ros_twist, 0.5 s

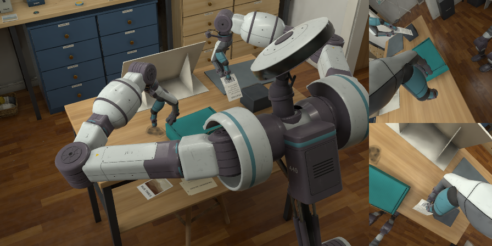R 699 -171 1054, -68 -4 -73, 73 4 -68, 0, tips 21 48 153, 30 64 154, 6 65 154. L 585 202 1014, -2 24 -97, -8 97 24, 52, tips 21 -22 153, 29 -94 155, 6 -94 154. Base. Camera -710 718 2101, 71 -34 -62, -45 -89 -2

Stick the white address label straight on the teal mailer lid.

right_twist: {linear: {x: -0.085, y: 0.226, z: 0.000}, angular: {x: -0.01, y: -0.02, z: 0.02}}
right_gripper: {position: 0.000}
right_thumb: {thumb_x: 0.000, thumb_y: 0.000, thumb_z: 0.000}
right_index: {index_x: 0.000, index_y: 0.000, index_z: 0.000}
right_middle: {middle_x: 0.000, middle_y: 0.000, middle_z: 0.000}
left_twist: {linear: {x: 0.000, y: 0.000, z: 0.000}, angular: {x: 0.00, y: 0.00, z: 0.00}}
left_gripper: {position: 0.052}
left_thumb: {thumb_x: 0.000, thumb_y: 0.000, thumb_z: 0.000}
left_index: {index_x: 0.000, index_y: 0.000, index_z: 0.000}
left_middle: {middle_x: 0.000, middle_y: 0.000, middle_z: 0.000}
cmd_vel: {linear: {x: 0.000, y: 0.000}, angular: {z: 0.000}}
